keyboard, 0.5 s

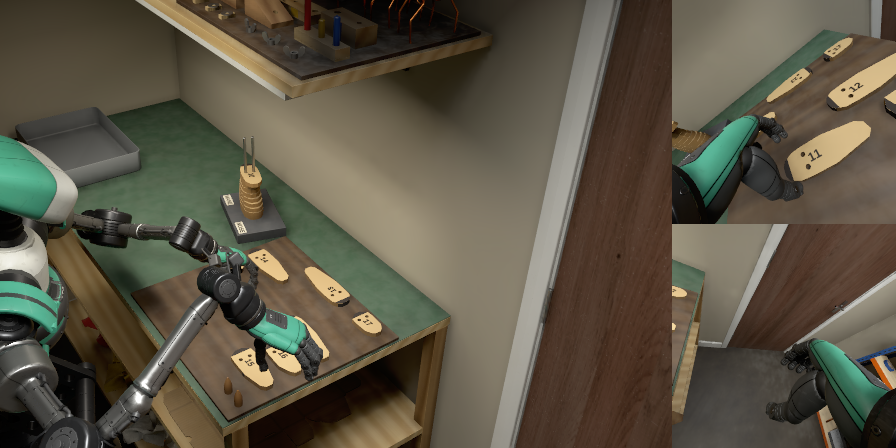R -57 970 995, 1 100 1, 100 -1 5, 61, tips 15 9 124, 21 85 126, 4 85 125, -12 86 122, -28 88 109. L -203 1188 1471, 5 100 -3, -81 3 -59, 71, tips 15 -4 125, 24 -90 125, 7 -90 126, -10 -40 66, -21 -39 59. Base. Camera 1248, 2 56 83, 100 -3 0

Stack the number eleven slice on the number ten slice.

L> a2 f15 s4 x9 thumb 0 -4 0 index 0 5 0 middle 0 5 0
